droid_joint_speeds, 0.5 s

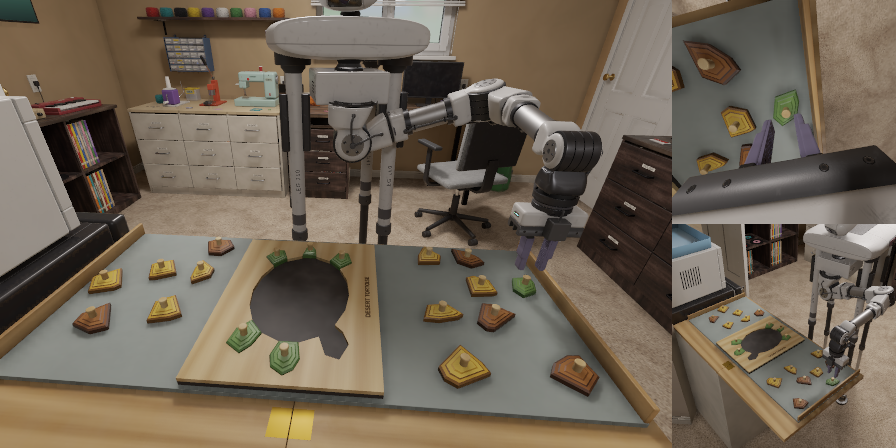R joints -81 109 94 97 72 84 -3, 687 274 75, 0 0 -100, 21 98 0, 29. Torso joints 512. Base. Camera 1147 -193 449, -86 14 -48, 16 99 1

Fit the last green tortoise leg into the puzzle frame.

[0.00, -0.02, 0.03, -0.01, 0.02, -0.02, -0.01, 0.74, 0.000, 0.000, 0.000, 0.000]
